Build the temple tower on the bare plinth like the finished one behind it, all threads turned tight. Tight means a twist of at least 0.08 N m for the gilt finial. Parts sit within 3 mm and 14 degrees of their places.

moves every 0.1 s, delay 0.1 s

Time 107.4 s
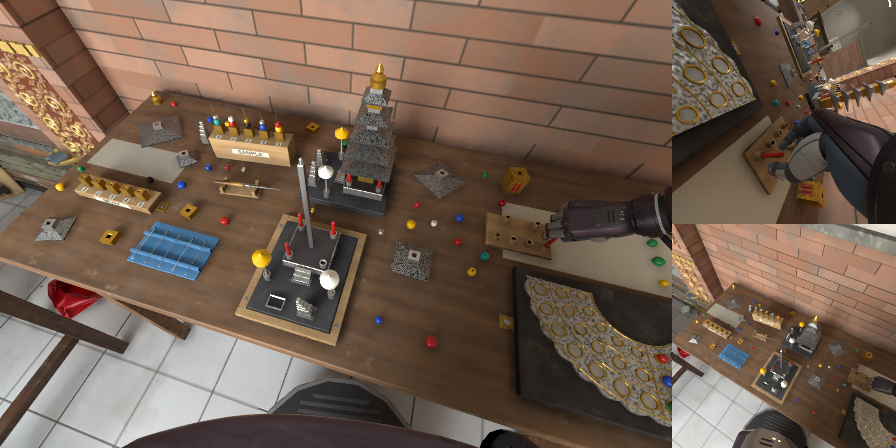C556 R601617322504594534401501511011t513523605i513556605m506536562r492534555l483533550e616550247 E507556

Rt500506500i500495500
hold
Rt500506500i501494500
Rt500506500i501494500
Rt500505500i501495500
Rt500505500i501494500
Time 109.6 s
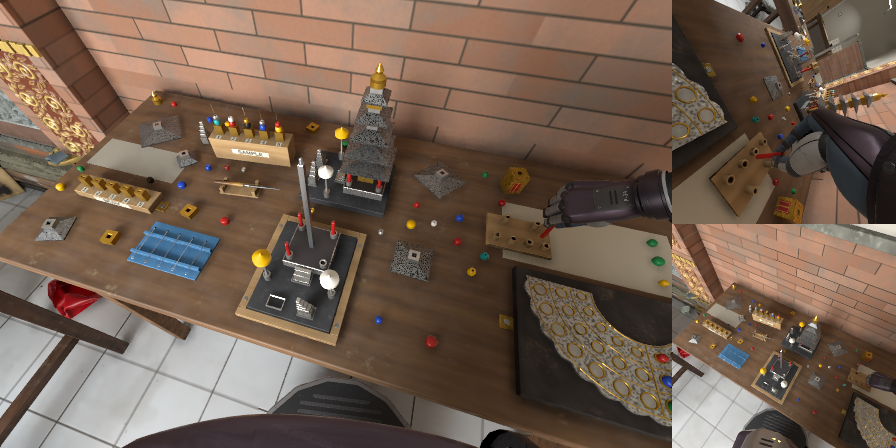C556 R590604321505594534401502510000t512532604i513548605m506537560r492534553l482533548e617548243 E507556

R440493493500497500500
R440494493500497500500
R440494493500497500500e493483525
R440495493499497501500e491479530
R440495492499497501500e488480534
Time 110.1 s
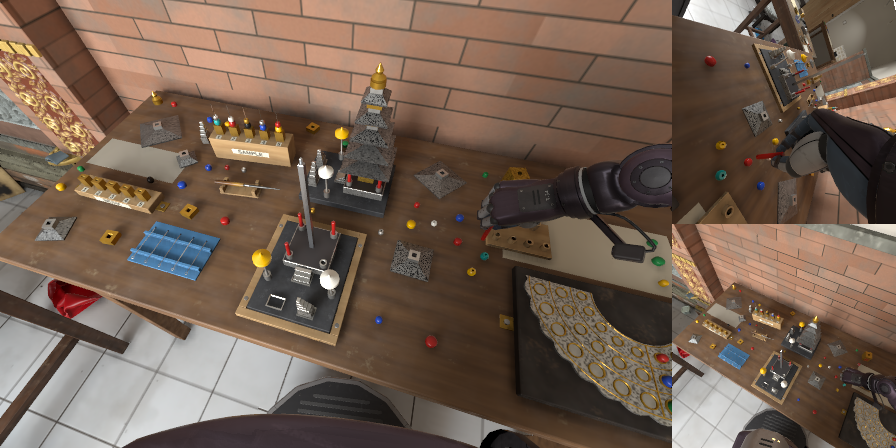C556 R560601318505594533400503505000t512532604i513548605m506537560r492534553l482533548e615545250 E507556

R441496492499496501500e486487536
R441495492500496501500e481484540
R440496491500496501500
R440496491500497501500
R439497491500497502500
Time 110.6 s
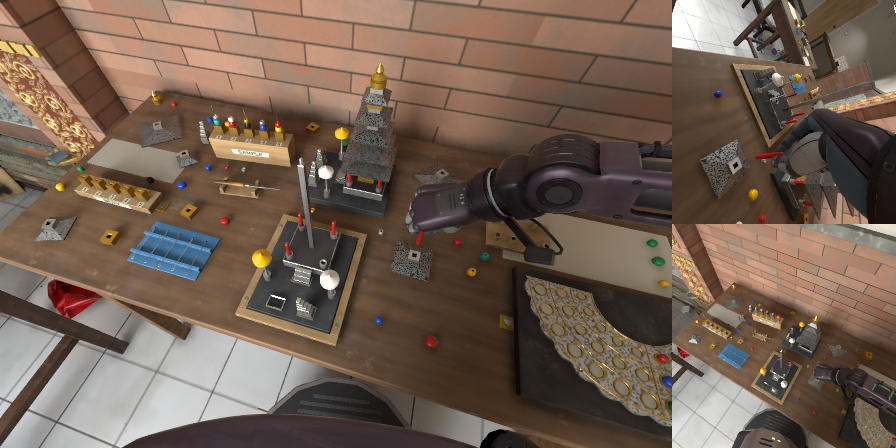C556 R531598315502594533400503499000t512532604i513548605m506537560r492534553l482533548e607535270 E507556

R441498491500497502500
R442499492501497502500
R446502493
R456508496
R469513499
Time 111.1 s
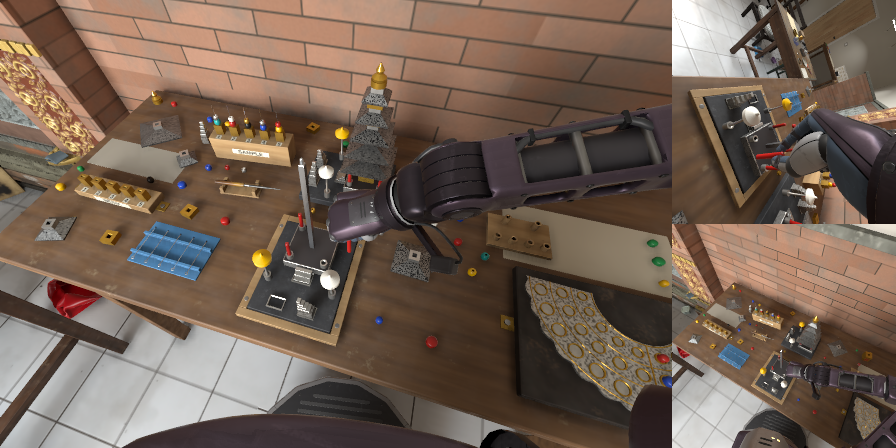C556 R500598310498594534400501493000t512532604i513548605m506537560r492534553l482533548e585536295 E507556

R485517500
R494518499
R499512499e498508502
hold
R499500500
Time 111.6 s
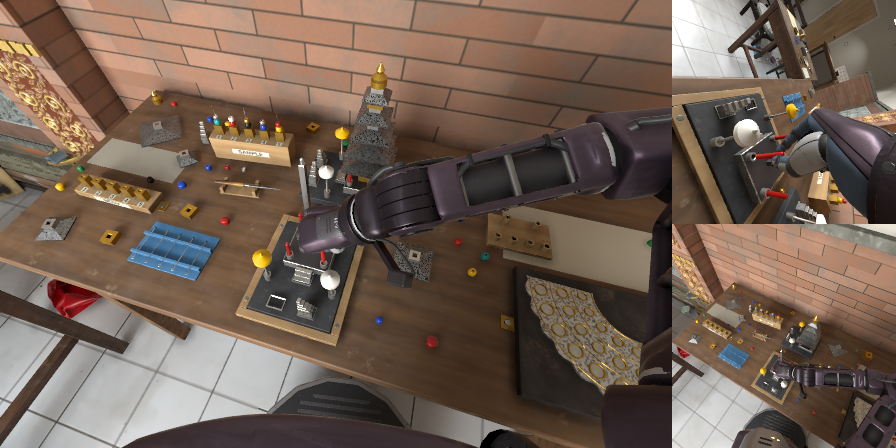C556 R495605310498594534400500494000t512532604i513548605m506537560r492534553l482533548e582543298 E507556

hold
hold
hold
R499501499500500501500
R500504499500500503500
R500506499500500503500t501503499m500500499r499500499l500501499
